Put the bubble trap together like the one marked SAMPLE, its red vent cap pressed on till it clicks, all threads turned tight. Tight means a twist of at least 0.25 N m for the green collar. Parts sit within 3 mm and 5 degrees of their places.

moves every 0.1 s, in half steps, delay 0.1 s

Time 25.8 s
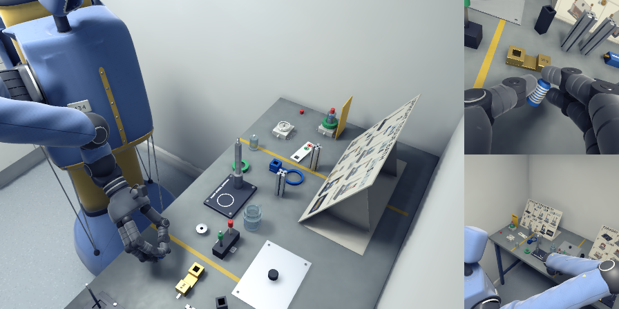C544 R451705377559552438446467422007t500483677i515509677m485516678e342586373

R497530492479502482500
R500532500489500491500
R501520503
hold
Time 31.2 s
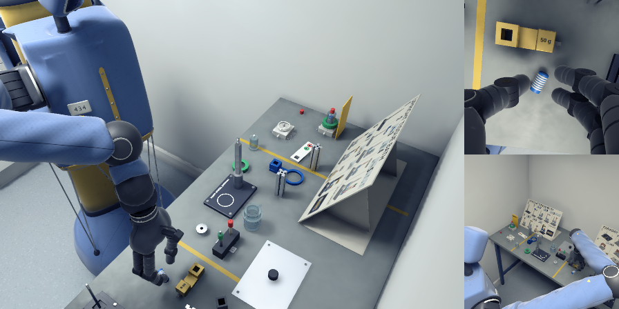C544 R456706367508599491453496412027t500475676i515524678m485524679e342592369

R509494495514502513500e542500508
hold
hold
R498498504
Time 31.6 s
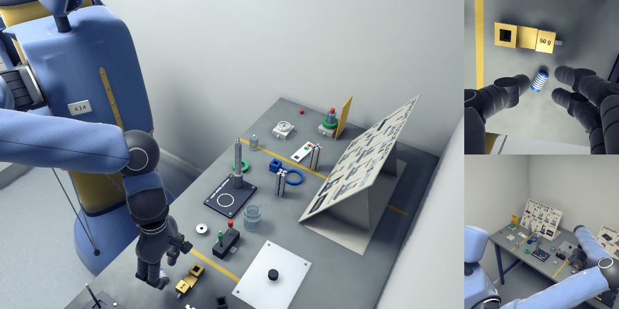C544 R457706366500600500453500412027t500475676i515524678m485524679e350590372

R501500503
R501510503500502500500
R498522504500506500500
R497534503
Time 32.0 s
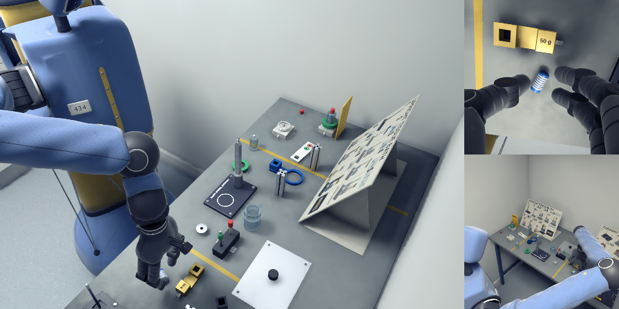C544 R457709366500600500451500413027t500475676i515524678m485524679e351592371

R499538502
R499534502
R499526502
R498520504
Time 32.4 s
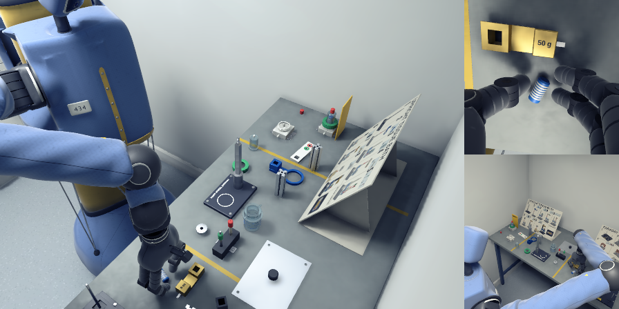C544 R457715366500600500451500413027t500475676i515524678m485524679e351595369

R500518504
hold
R501502503
Rt500504500i500496500m500495500
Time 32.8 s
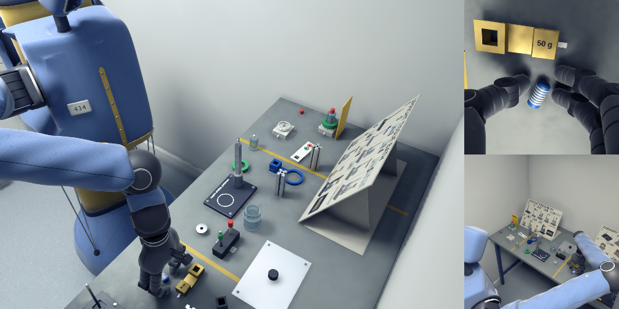C544 R456718366500600500451500413026t500475676i515524678m485524678e352597368

hold
Rt500504500
Rt500504500i500496500m500495500
Rt500504500i500496500m500496500
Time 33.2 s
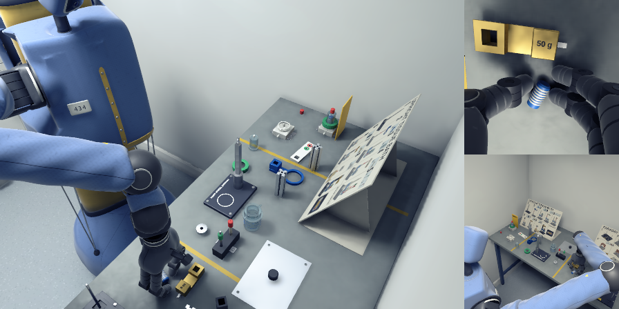C544 R456718366500600500451500413018t500479676i515520678m485519678e352597368

Rt500504500m500496500
Rt500504500i500496500m500496500
Rt500504500i500496500m500496500
Rt500499500m500501500
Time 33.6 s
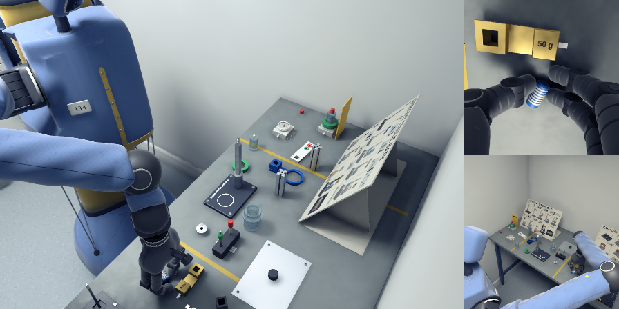C544 R457718366500600500451500413011t500482677i515516678m485516678e352597368

Ri500496500
Ri500496501
hold
Ri500496500
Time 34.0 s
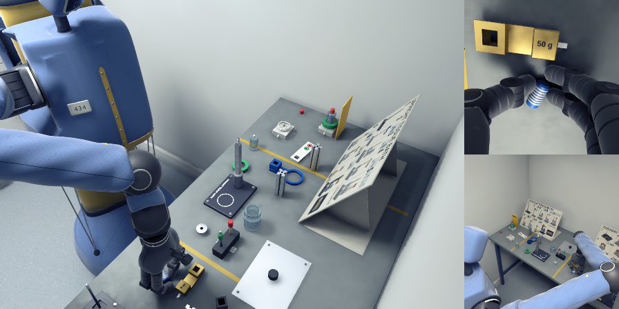C544 R456718366500600500451500413010t500482676i515512678m485517678e352597368

Ri500495500
Rt500501500i500499500m500499500
Rt500502500m500498500
Ri500500499
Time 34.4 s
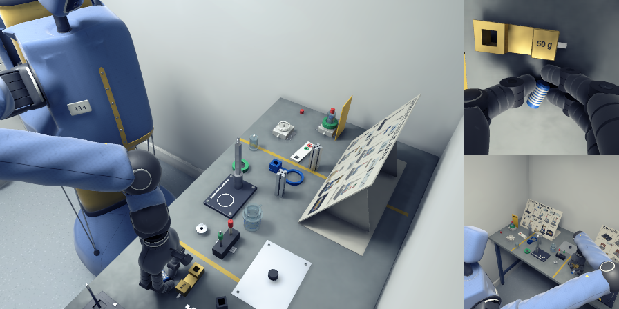C544 R456718366500600500451500413009t500482676i515508678m485517678e352597368

Rt500502500
Rm500498500
hold
hold
R499494502
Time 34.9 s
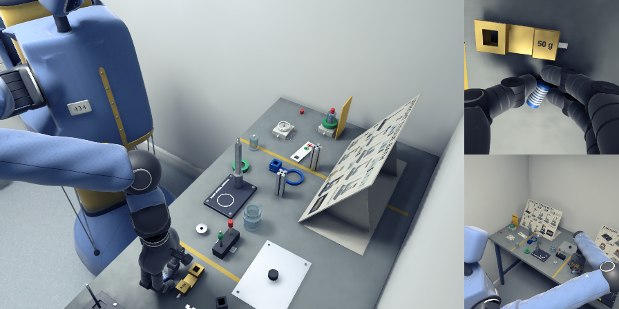C544 R457718366500600500451500413007t500482676i515508677m485517678e352597368

R499486502
R501468503500502500500t500502499m500497499
R501454503500506500500
R498448504499518502500
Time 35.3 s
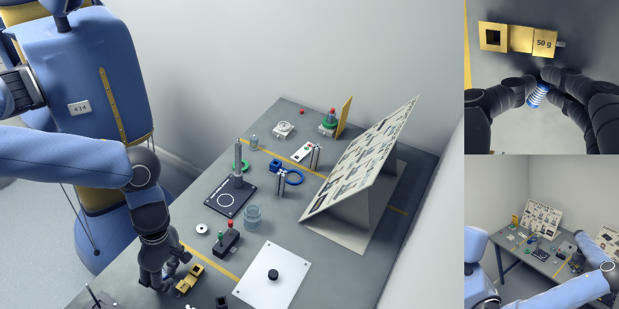C544 R457714366500600500450500414007t500483676i515508677m485516678e351596368

R498452504499532502500e496482509
R498462504499550502500
R496474505499564502500
R494488508500578500500
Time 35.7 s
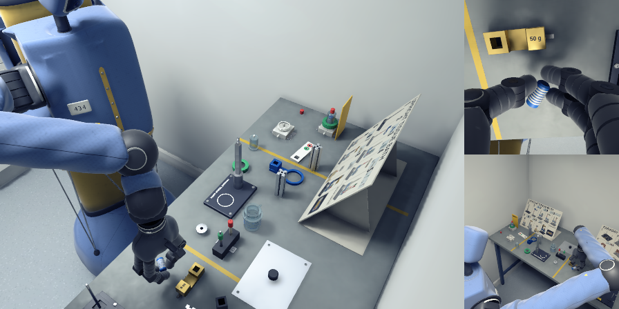C544 R456706367500600500428500431007t500483676i515508677m485516678e350592370

R492494512500588500500
R490496517499592502500e491522485
R491496520499592502500e494520489
R489498524499590502500e490522487
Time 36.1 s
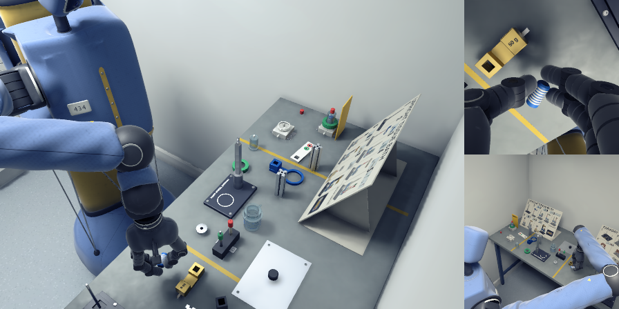C544 R454705369500600500401500486007t500483676i515508677m485516678e347596367

R487500525501592503500e489524486
R488496527499592502500e490522487
R489498530499592502500e492522488
R491498531499588502500e492510492
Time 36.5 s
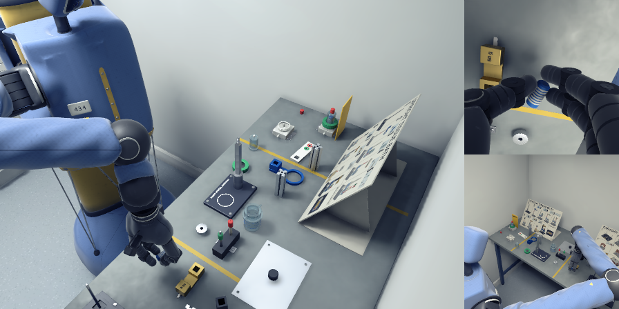C544 R451705374500600500413500550007t500483676i515508677m485516678e345600365

R491498529502586501500e494488504
R491496529500586500500e494488504
R491496531499590502500e495506496
R491498531501590503500e498520490
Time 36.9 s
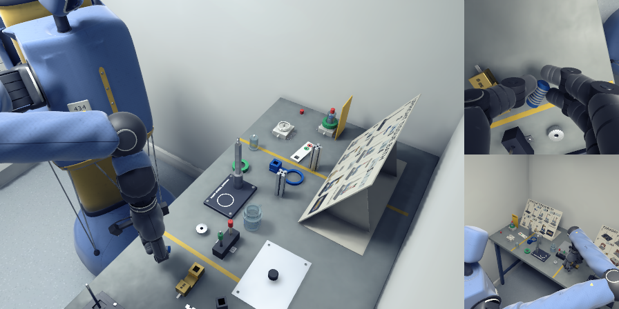C544 R449705380500600500459500591007t500483676i515508677m485516678e343599365

R493498530502586501500e498512495
R495498531500584500500e499486508
R497496531499584502500e501484507
R497496531499584502500e503502499
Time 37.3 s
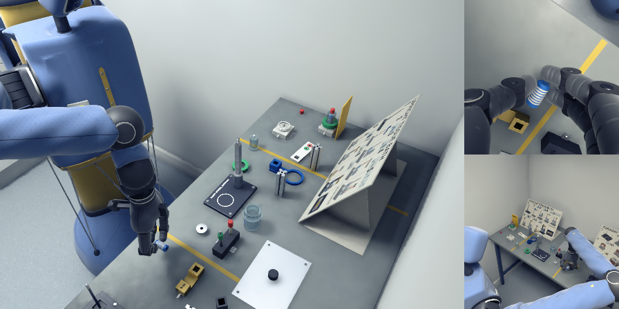C544 R448705385500600500521500598007t500483676i515508677m485516678e343599365

R496498529500588500500e501518492
R497498527502590501500e500500500
R499498526502590501500e502484510
R500496524499588502500e506474516
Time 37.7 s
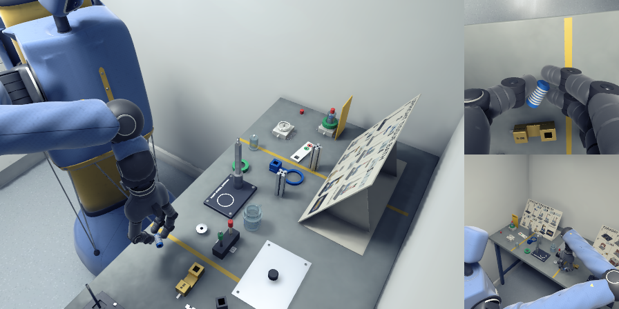C544 R447705391500600501574500567007t500483676i515508677m485516678e343599365

R502498521499588502500e504476515
R503496517500588500500e503478512
R502498514502590501500e499478513
R502496510505588498500e487498499
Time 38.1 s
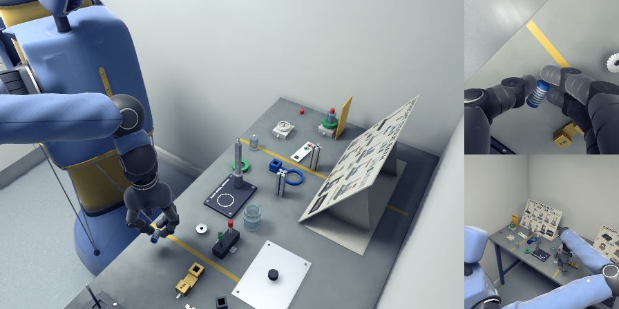C544 R448705394500600500600500509007t500483676i515508677m485516678e345593369

R502496505511576494500e462528477
R500496500516566488500e438560457
R496498498523552477500
R495498498527540468500
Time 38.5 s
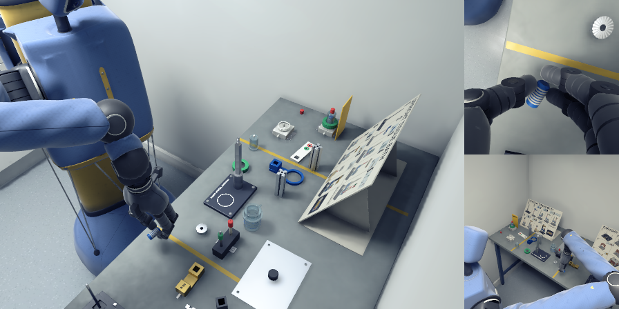C544 R448705395508599508590496457007t500483676i515508677m485516678e338596366

R493498497529528460500
R493498497530514457500
R493500497531506455500
R493502497530502452500
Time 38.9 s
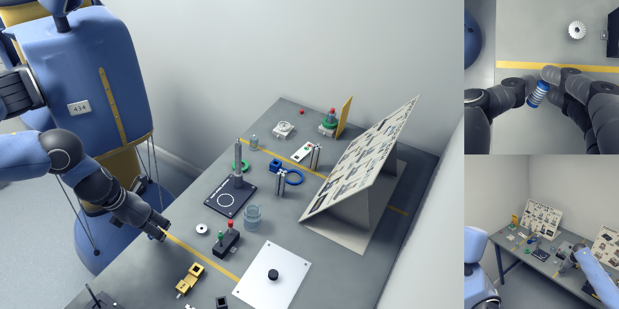C544 R448704395537590524579484441007t500483676i515508677m485516678e312616357

R491506496531500450500e358628498
R490512498532500448500e364628510
R493516497532500448500e379628516
R493518497531500450500e397624520
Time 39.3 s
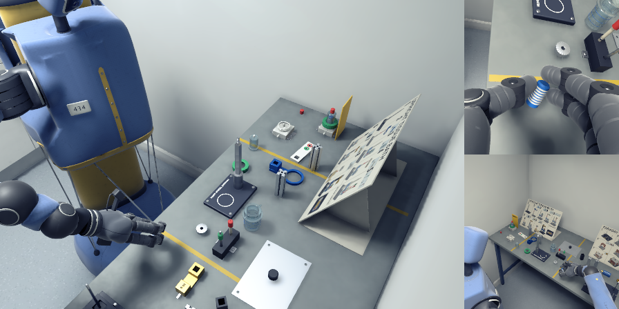C544 R447706394563566541571472435007t500483676i515508677m485516678e284640356

R493520497531500450500e416614526
R494522499528500451500e432604525
R494524499527500455500e448598523
R496518500522500460500e466582518
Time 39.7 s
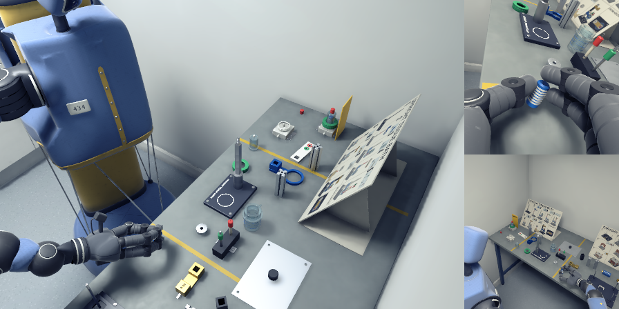C544 R446709393580529552559465428007t500483676i515508677m485516678e266666361

R496524500517500471500e482566512
R499508502510500483500e493534506
R501504503504500491500
R501500503
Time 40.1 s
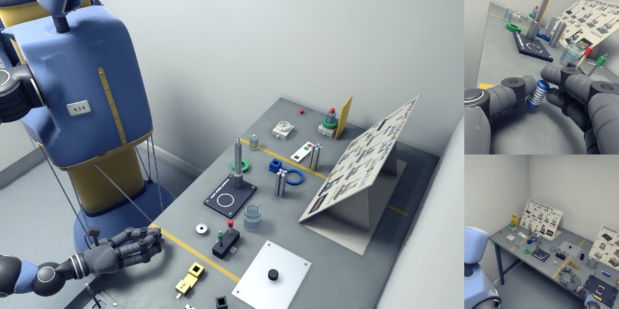C544 R445712393583513554555463425007t500483676i515508677m485516678e264674362

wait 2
R501498503
hold
R502498501
hold
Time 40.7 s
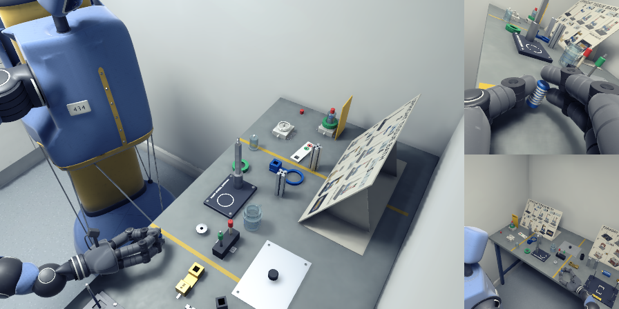C544 R445712393583512554554463425007t500483676i515508677m485516678e264675362

hold
R501502503500502500500
R501508503
R501510503
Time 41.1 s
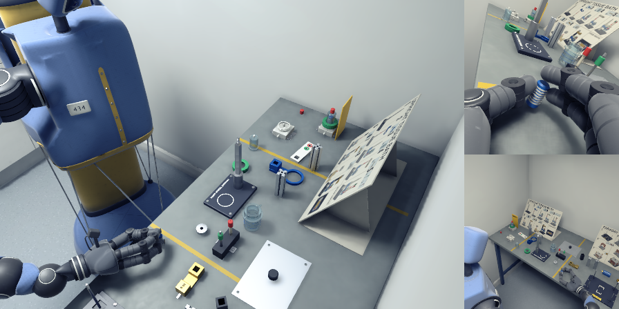C544 R445713393584512553554463424007t500483676i515508677m485516678e264675362

R501508503
R501504503
hold
hold
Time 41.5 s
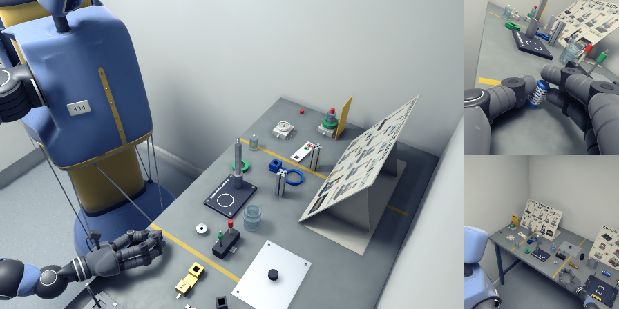C544 R445714393584512553553463424007t500483676i515508677m485516678e264676362

Rt500501500
R499498502m500499500
Rt500499500i500501500m500501500
Rt500498500i500503500m500502500
R501498503t500496500i500504500m500504500
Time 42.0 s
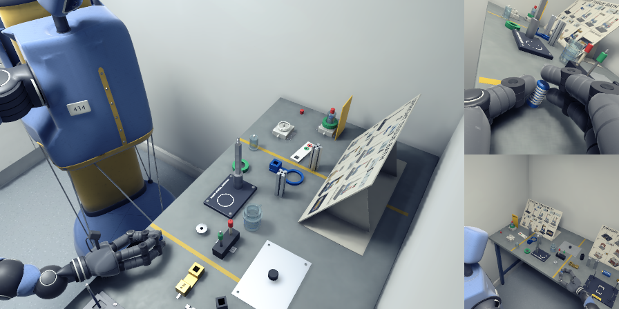C544 R445714393584512553553463424009t500482676i515509677m485517678e264676362

Rt500495500i500505500m500505500
Rt500494500i500513501m500506500
Ri500512501m500505500
Rt500497500
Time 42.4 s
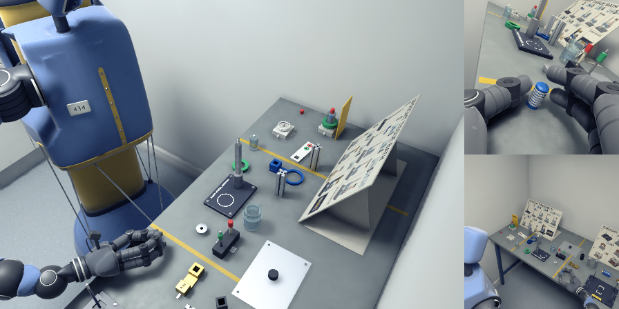C544 R445715393584512553553463424023t500476676i515520677m485523678e264676362

Ri500505501
hold
hold
R501492503
R501486503
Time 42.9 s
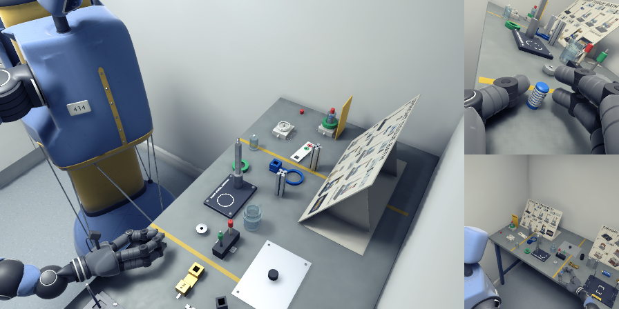C544 R445714393584512553553463424028t500474676i515524678m485525678e264676362

R501476503
R501470503
R501464503496500505500
R501460503493500510500
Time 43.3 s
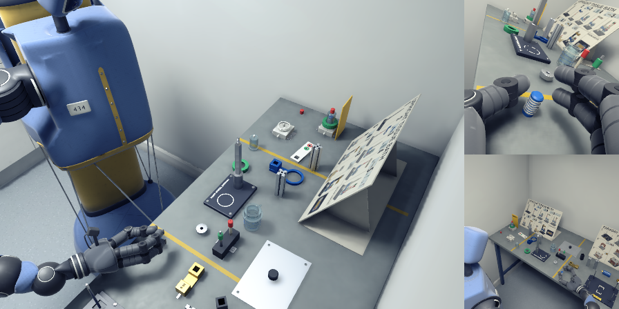C544 R445709393584513553554463424028t500474676i515524678m485525678e263674362

R503456503487498518500e504448495
R503458503482498527500e513432490
R505464502477496536500e531420485
R507474503473492541500e553416480
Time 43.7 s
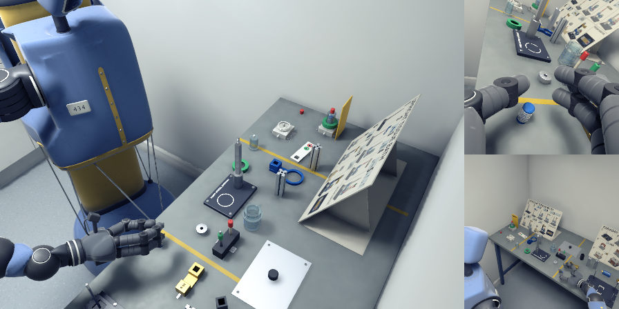C544 R446702393580530551559464428028t500474676i515524678m485525678e264665361

R507482503471484542500e572406475
R507488503468478543500e592394475
R507492503466474542500
R509492504465470539500
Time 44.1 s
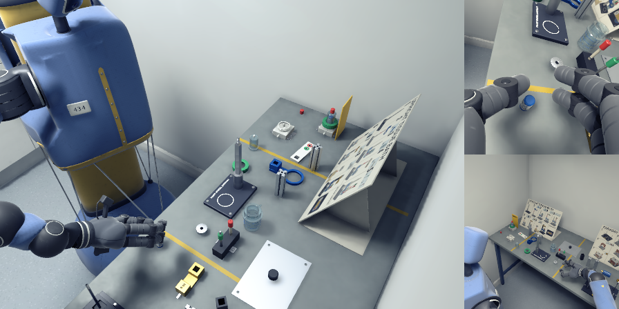C544 R446700393562561550576470443028t500474676i515524678m485525678e278647357

R508494506463466538500
R508492508461466538500e638370509
R509494509459466534500e639368522
R508496508456466531500
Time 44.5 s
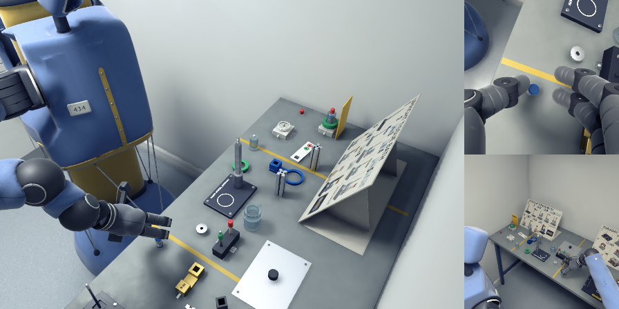C544 R447700393529587540594481472028t500474676i515524678m485525678e310616357

R507498510455466528500
R504498511454468525500
R504500511457470523500
R502500510461474518500e592424550
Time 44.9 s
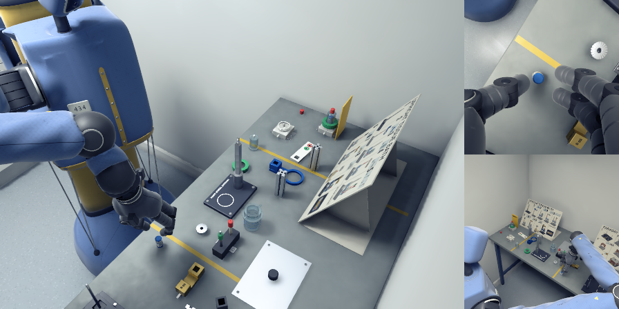C544 R447700393509598518600492495028t500474676i515524678m485525678e329600363

R501500507473480512500e564446539
R500500504482488507500
hold
hold
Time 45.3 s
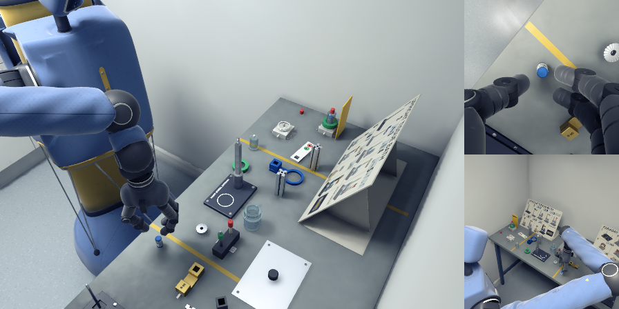C544 R447701393500600501600500508028t500474676i515524678m485525678e343587372

hold
R501508503t500502499i500497499m500498499
R499520502t500510497i500491498m500492498
R499538502t500503499i500497499m500497499
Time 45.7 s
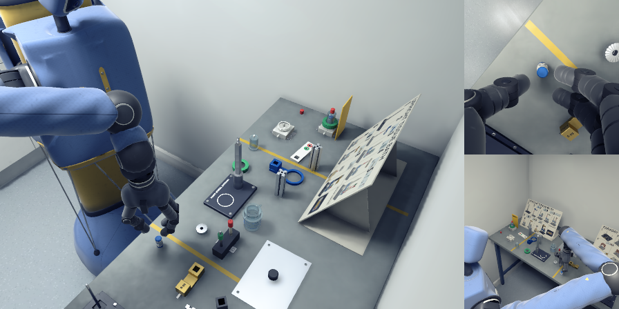C544 R447703393500600501600500508023t500477676i515522678m485523677e343589371

R500546500t500511496i500491497m500491497
R499546502t500499501i500499500m500500501
R499538502t500506499i500494499m500495499e509520491
R498530504t500494503i500505502m500504502e508516492
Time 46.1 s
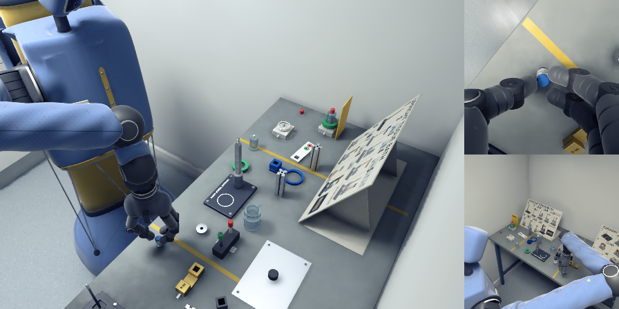C544 R447712393500600501600500508012t500483674i515516676m485518677e345593369

R501520503
R501508503
hold
hold
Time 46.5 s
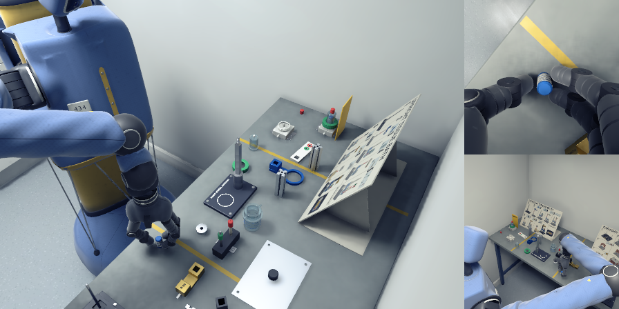C544 R447716393500600501600500508020t500478676i515520678m485521678e346595368

hold
R501498503
Rt500504500i500496500m500496500
hold
Rt500505500i500495500m500495500
Rt500504500i500495500m500495500
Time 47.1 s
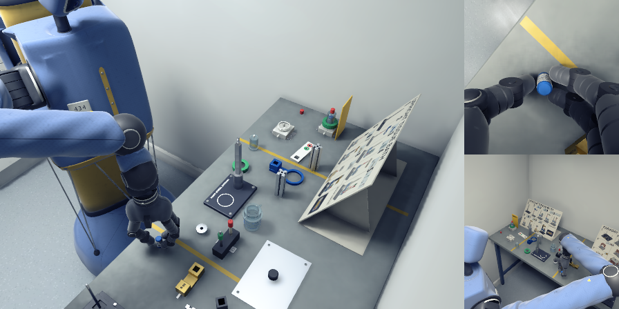C544 R447716393500600501600500508014t500481676i515518678m485518678e346595368

Rt500504500i500495500m500495500
Rt500504500i500495500m500495500
Rt500499500i500495500m500501500
Rt500499500i500495500m500501500
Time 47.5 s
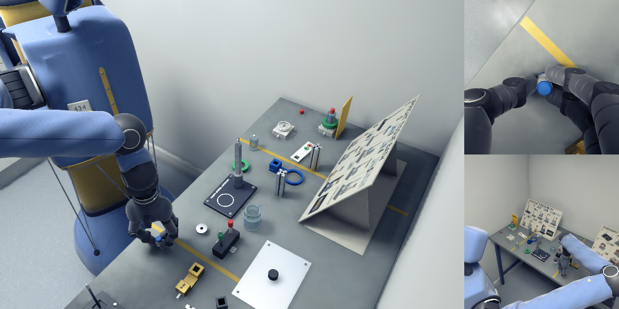C544 R447716393500600501600500508007t500484677i515513678m485514679e346595368

Ri500494500
Rt500504499i500499499m500497499
Rt500506498i500498498m500495498
hold
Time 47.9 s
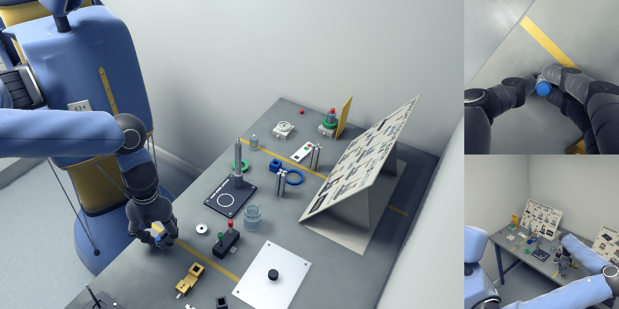C544 R447716393500600501600500508006t500484677i515510678m485515678e346595368

Rt500504499m500496499
Rt500503499
hold
hold
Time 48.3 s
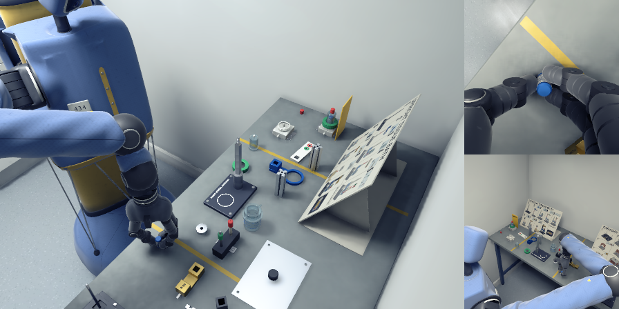C544 R447716393500600501600500508005t500484677i515510678m485514678e346595368

R499482502
R499462502500498500500
R501438503500494500500
R501422503499488502500e488458523
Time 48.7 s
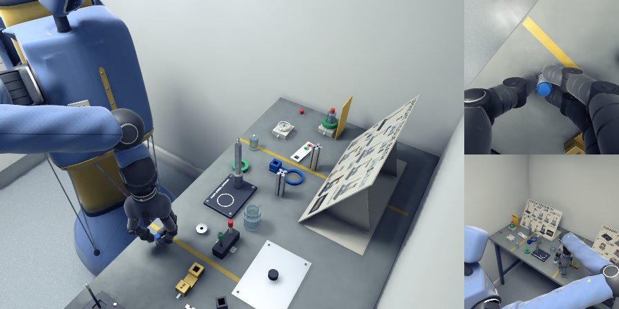C544 R447711393500600501600500509005t500484677i515510677m485514678e345594368

R501418503499478502500e488452527
R503422503500468500500e485454528
R501426503500464500500
R502426501500462500500e487456529
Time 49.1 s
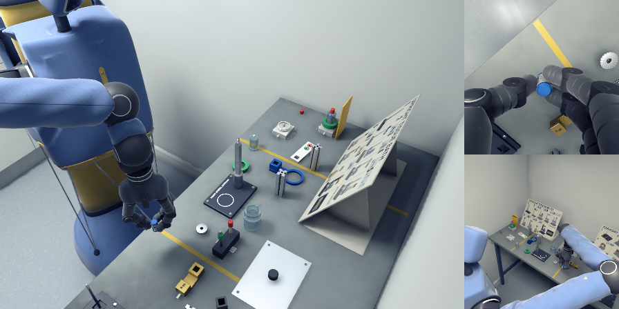C544 R447695393500600501596500527005t500484677i515510677m485514678e342584374

R502426501500462500500i500499500e488436547
R501426503500462500500t500504499e488430556
R500424504500462500500m500495498e489444550
R501424503500464500500i500498499e490458537
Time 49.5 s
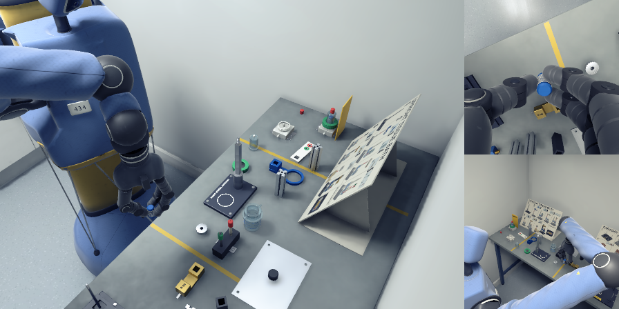C544 R447680393500600501585500552006t500484677i515510678m485514678e339572383

R502426501500466500500e491462535
R502426501500472500500
R501438503500482500500
R501454503i500499500m500496499
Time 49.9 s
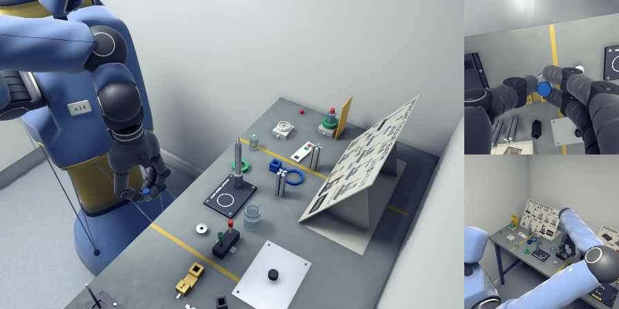C544 R447665393500600501572499570005t500484677i515510678m485514678e336563392

R501476503t500503499
hold
hold
hold
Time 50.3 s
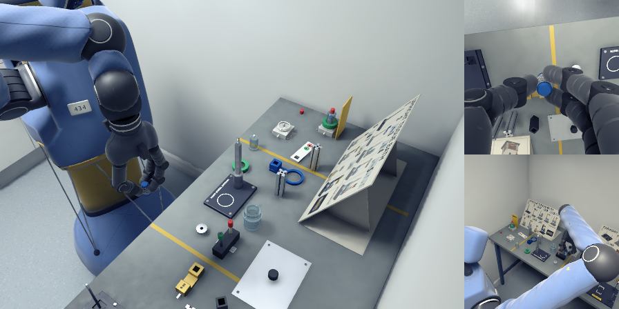C544 R447661393500600501571499571006t500484677i515511678m485515678e336560394

B500500501
B501502508
B501505521
B502509536
R505498504 B503513549
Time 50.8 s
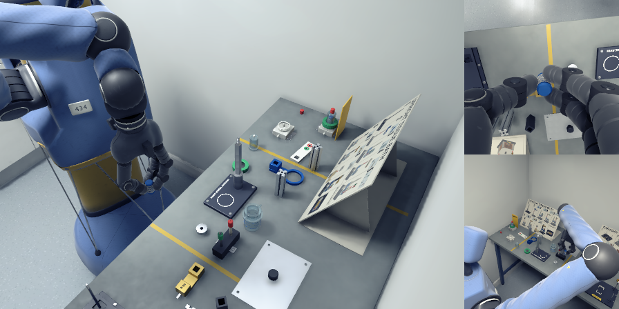C544 R451661395500600501569499573006t500484677i515511678m485514678e340560394

R503498503497500501500 B504516561
B504518569
B504519575
B504520576
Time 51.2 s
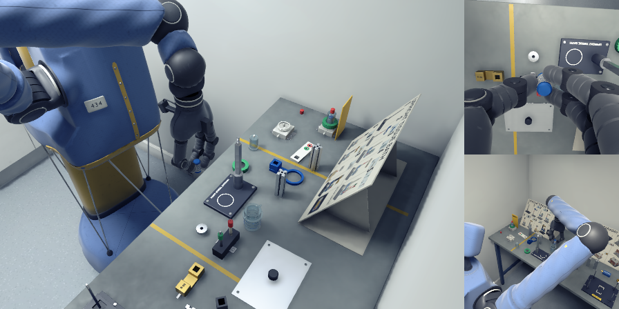C544 R480661415500600500556500583006t500484677i515511678m485514678e371560395

R498496504 B504520574
B504518569
B503516560
B503513549
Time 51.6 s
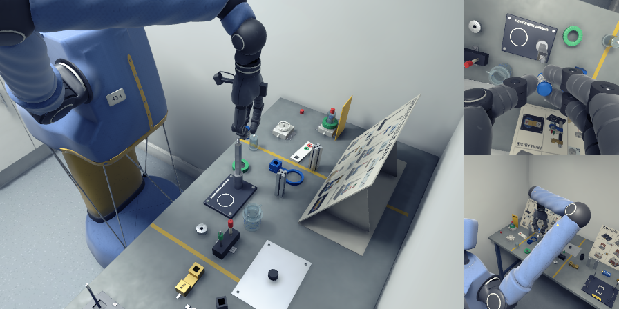C544 R513661450499600500535501594006t500484677i515511678m485514678e414560406

B502509535
B501505520
hold
hold
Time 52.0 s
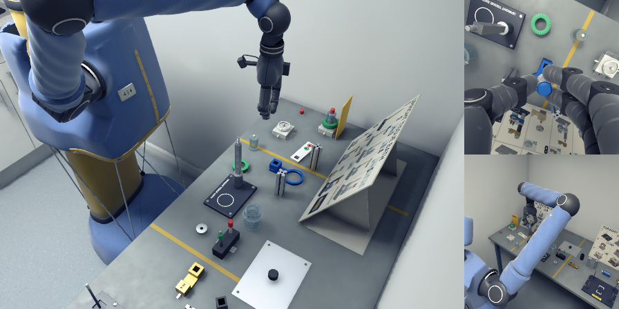C544 R523661464499600500527501596006t500484677i515511678m485514678e425560411

hold
hold
hold
R502490516
